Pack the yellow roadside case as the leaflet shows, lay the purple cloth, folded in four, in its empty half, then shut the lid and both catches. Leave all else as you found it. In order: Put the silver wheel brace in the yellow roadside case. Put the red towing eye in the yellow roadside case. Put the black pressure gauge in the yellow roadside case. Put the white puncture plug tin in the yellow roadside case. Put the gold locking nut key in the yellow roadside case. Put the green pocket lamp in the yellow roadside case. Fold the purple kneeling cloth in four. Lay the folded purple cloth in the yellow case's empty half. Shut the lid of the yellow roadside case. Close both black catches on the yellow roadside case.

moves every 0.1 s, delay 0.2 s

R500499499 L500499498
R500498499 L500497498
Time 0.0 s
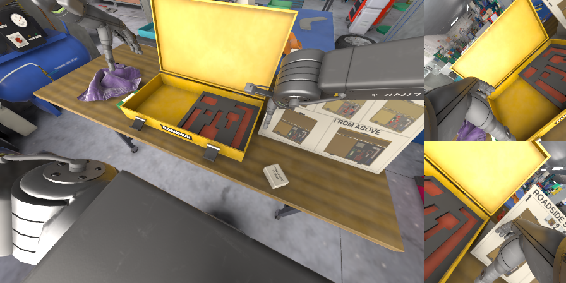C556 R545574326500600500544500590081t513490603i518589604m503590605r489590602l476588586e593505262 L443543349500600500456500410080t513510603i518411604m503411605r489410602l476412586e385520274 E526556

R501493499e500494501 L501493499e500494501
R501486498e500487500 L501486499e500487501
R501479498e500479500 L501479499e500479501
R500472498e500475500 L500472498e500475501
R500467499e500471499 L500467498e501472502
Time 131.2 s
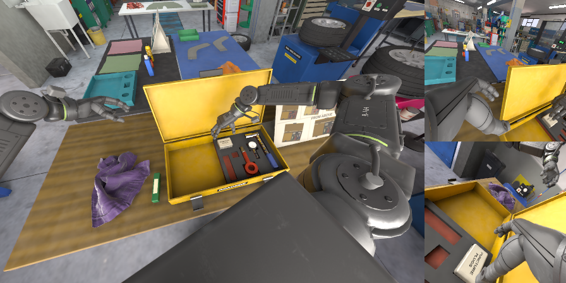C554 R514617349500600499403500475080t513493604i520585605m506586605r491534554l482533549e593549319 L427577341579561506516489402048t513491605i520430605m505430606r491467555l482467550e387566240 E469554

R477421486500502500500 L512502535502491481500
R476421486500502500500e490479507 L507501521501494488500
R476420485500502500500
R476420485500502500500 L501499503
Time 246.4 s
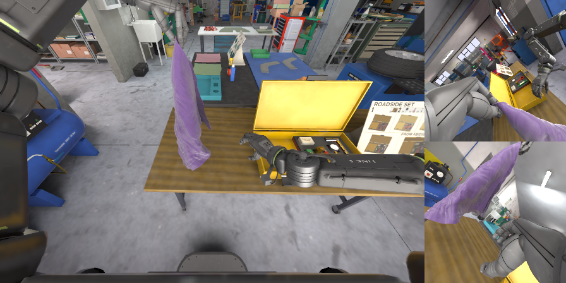C548 R533598331475586544459450576050t513508604i518571605m503570605r489571602l477573592e621547269 L481521355526597504405526485000t509467606i515458605m502460606r490462602l477460592e415520296 E500548

hold
hold
hold
hold
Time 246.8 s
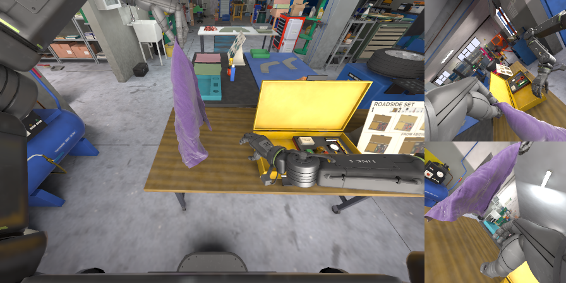C548 R533598331475586544459450576050t513508604i518571605m503570605r489571602l477573592e621547269 L481521355526597504405526485000t509467606i515458605m502460606r490462602l477460592e415520296 E500548

hold
hold
hold
hold
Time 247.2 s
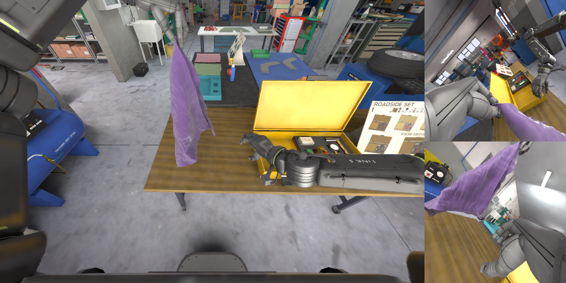C548 R533598331475586544459450576050t513508604i518571605m503570605r489571602l477573592e621547269 L481521355526597504405526485000t509467606i515458605m502460606r490462602l477460592e415520296 E500548

hold
hold
hold
hold
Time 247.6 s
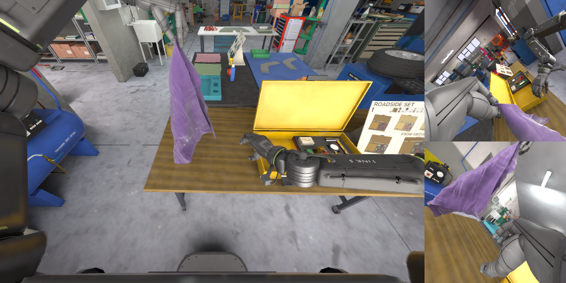C548 R533598331475586544459450576050t513508604i518571605m503570605r489571602l477573592e621547269 L481521355526597504405526485000t509467606i515458605m502460606r490462602l477460592e415520296 E500548

hold
hold
hold
hold
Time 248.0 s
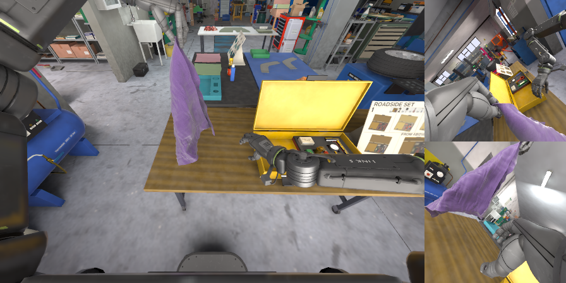C548 R533598331475586544459450576050t513508604i518571605m503570605r489571602l477573592e621547269 L481521355526597504405526485000t509467606i515458605m502460606r490462602l477460592e415520296 E500548

hold
hold
hold
hold
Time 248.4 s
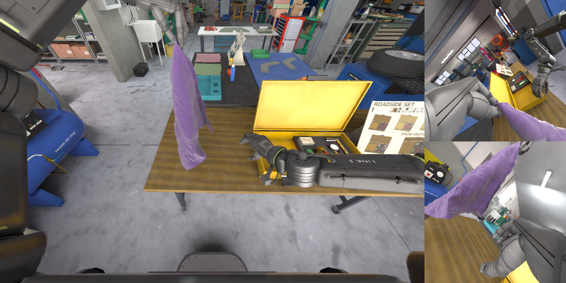C548 R533598331475586544459450576050t513508604i518571605m503570605r489571602l477573592e621547269 L481521355526597504405526485000t509467606i515458605m502460606r490462602l477460592e415520296 E500548

hold
hold
hold
hold
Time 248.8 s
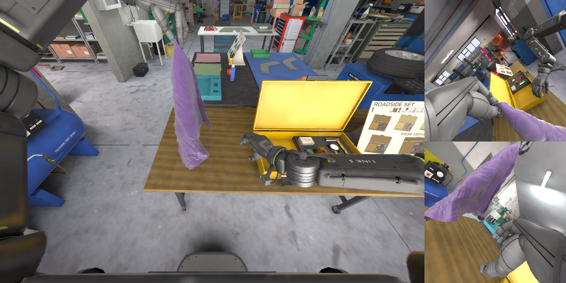C548 R533598331475586544459450576050t513508604i518571605m503570605r489571602l477573592e621547269 L481521355526597504405526485000t509467606i515458605m502460606r490462602l477460592e415520296 E500548

hold
hold
hold
hold
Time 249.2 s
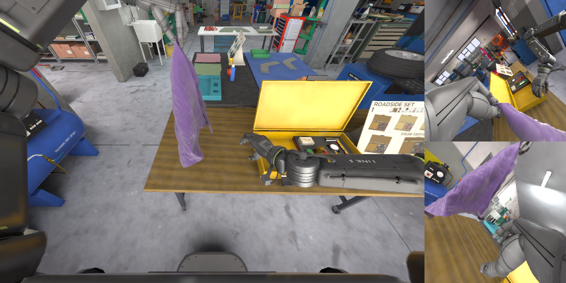C548 R533598331475586544459450576050t513508604i518571605m503570605r489571602l477573592e621547269 L481521355526597504405526485000t509467606i515458605m502460606r490462602l477460592e415520296 E500548

hold
hold
hold
hold
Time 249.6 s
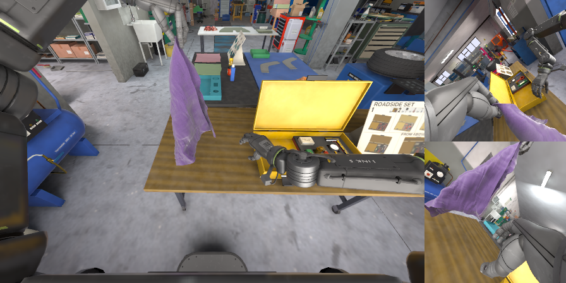C548 R533598331475586544459450576050t513508604i518571605m503570605r489571602l477573592e621547269 L481521355526597504405526485000t509467606i515458605m502460606r490462602l477460592e415520296 E500548

hold
hold
hold
hold
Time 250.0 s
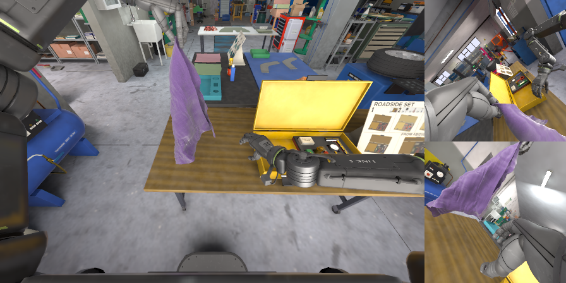C548 R533598331475586544459450576050t513508604i518571605m503570605r489571602l477573592e621547269 L481521355526597504405526485000t509467606i515458605m502460606r490462602l477460592e415520296 E500548

hold
hold
hold
hold
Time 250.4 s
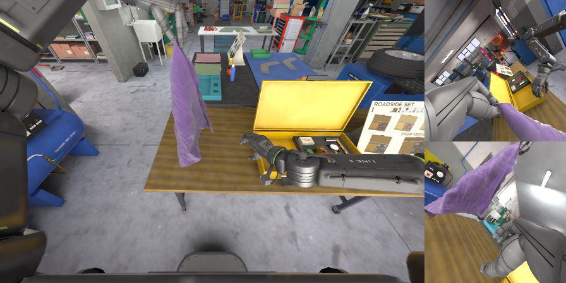C548 R533598331475586544459450576050t513508604i518571605m503570605r489571602l477573592e621547269 L481521355526597504405526485000t509467606i515458605m502460606r490462602l477460592e415520296 E500548

hold
hold
hold
hold
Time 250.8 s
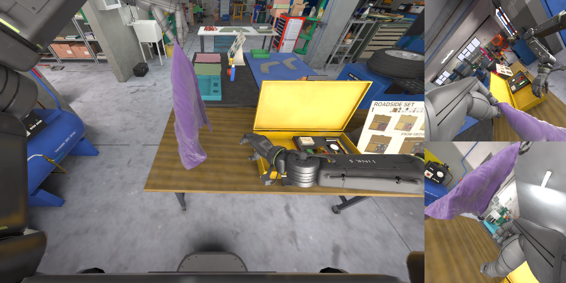C548 R533598331475586544459450576050t513508604i518571605m503570605r489571602l477573592e621547269 L481521355526597504405526485000t509467606i515458605m502460606r490462602l477460592e415520296 E500548

hold
hold
hold
hold
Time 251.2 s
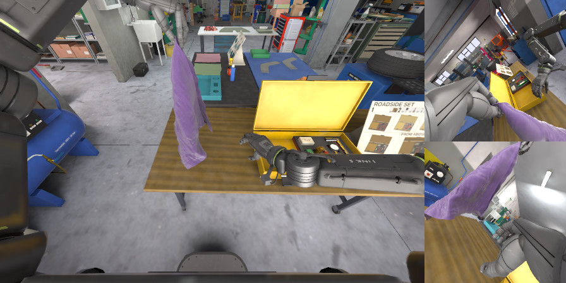C548 R533598331475586544459450576050t513508604i518571605m503570605r489571602l477573592e621547269 L481521355526597504405526485000t509467606i515458605m502460606r490462602l477460592e415520296 E500548

hold
hold
hold
hold
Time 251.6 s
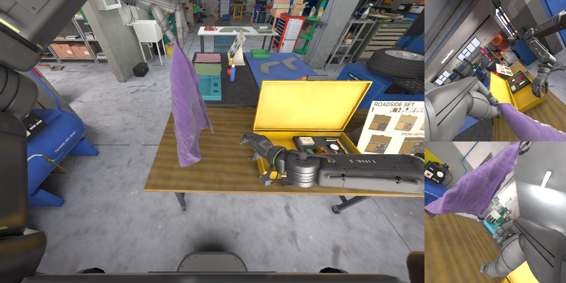C548 R533598331476586544459450576050t513508604i518571605m503570605r489571602l477573592e621547269 L481521355526597504405526485000t509467606i515458605m502460606r490462602l477460592e415520296 E500548

hold
hold
hold
hold
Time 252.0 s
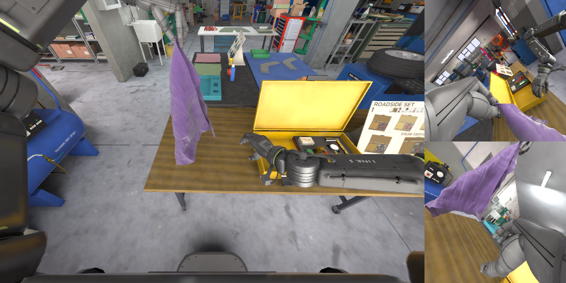C548 R533598331475586544459450576050t513508604i518571605m503570605r489571602l477573592e621547269 L481521355526597504405526485000t509467606i515458605m502460606r490462602l477460592e415520296 E500548

hold
hold
hold
hold
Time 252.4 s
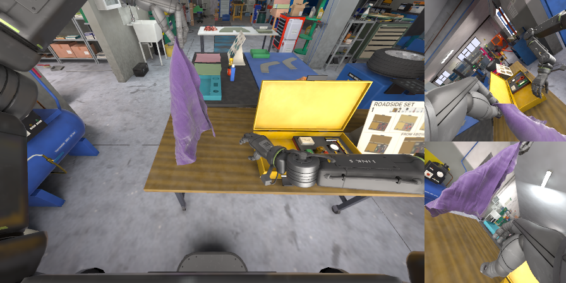C548 R533598331475586544459450576050t513508604i518571605m503570605r489571602l477573592e621547269 L481521355526597504405526485000t509467606i515458605m502460606r490462602l477460592e415520296 E500548

hold
hold
hold
hold
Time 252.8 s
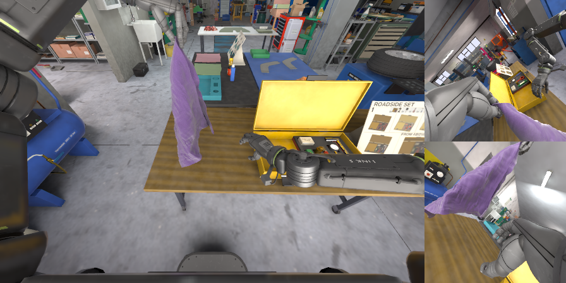C548 R533598331475586544459450576050t513508604i518571605m503570605r489571602l477573592e621547269 L481521355526597504405526485000t509467606i515458605m502460606r490462602l477460592e415520296 E500548

hold
hold
hold
hold
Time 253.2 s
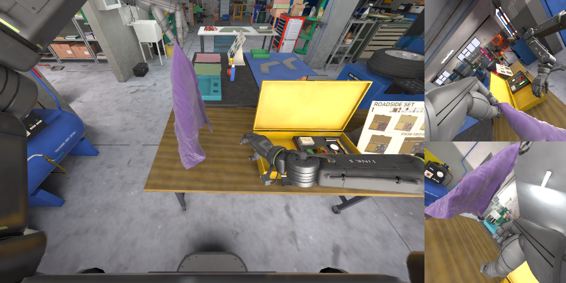C548 R533598331475586544459450576050t513508604i518571605m503570605r489571602l477573592e621547269 L481521355526597504405526485000t509467606i515458605m502460606r490462602l477460592e415520296 E500548

R498499500499502502500
R496499502498504505500
R492498505495508511500
R489497507493512516500
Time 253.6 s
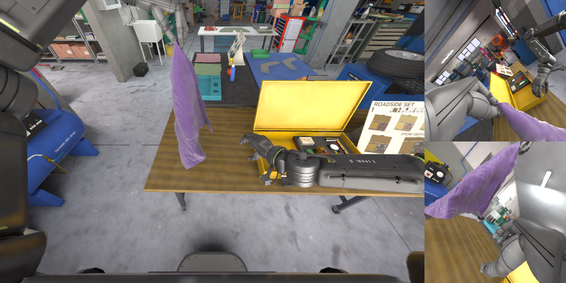C548 R533598331475586544459450576050t513508604i518571605m503570605r489571602l477573592e621547269 L481521355526597504405526485000t509467606i515458605m502460606r490462602l477460592e415520296 E500548

R486497509491515521500
R484497511490518524500
R482497512489519526500
R482497512490520527500e483515522
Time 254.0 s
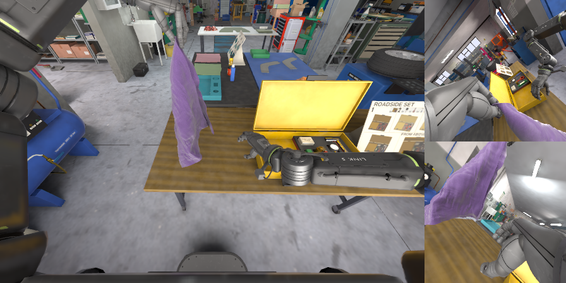C548 R530597333467585541476450583050t513508604i518571605m503570605r489571602l477573592e618550273 L481521355526597504405526485000t509467606i515458605m502460606r490462602l477460592e415520296 E500548

R482497512492520528500e482518521
R481497511494520529500e481519521
R481497511497520529500
R481498510499519529500
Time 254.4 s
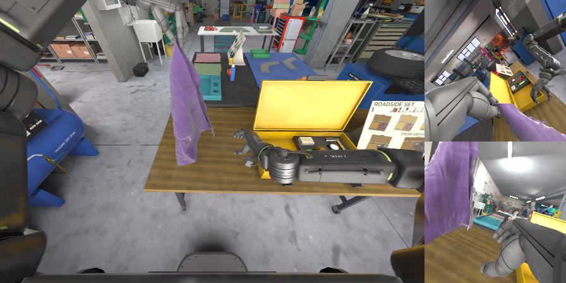C548 R524596337451577541509458590050t513508604i518571605m503570605r489571602l477573592e614554279 L481521355526597504405526485000t509467606i515458605m502460606r490462602l477460592e415520296 E500548

R481498510502519529500
R480498510505519529500e472547511
R480498510507520529500e467557506
R480499509508520529500e463566499
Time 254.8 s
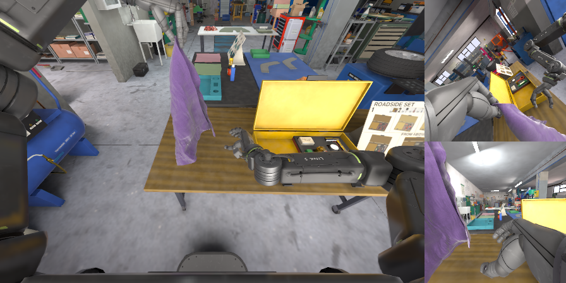C548 R517595341439560551541469586050t513508604i518571605m503570605r489571602l477573592e607563285 L481521355526597504405526485000t509467606i515458605m502460606r490462602l477460592e415520296 E500548

R481499508508519527500e459575487
R484500507507517524500e457576478
R488500506506514519500e461563476
R493500504504511514500e469544480
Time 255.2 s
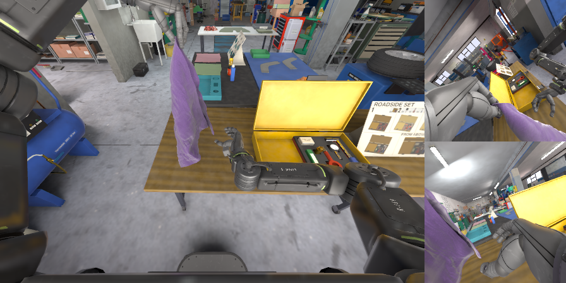C548 R510594346436535568566480572050t513508604i518571605m503570605r489571602l477573592e596583286 L481521355526597504405526485000t509467606i515458605m502460606r490462602l477460592e415520296 E500548

R496500502503507508500e480525488
hold
hold
hold
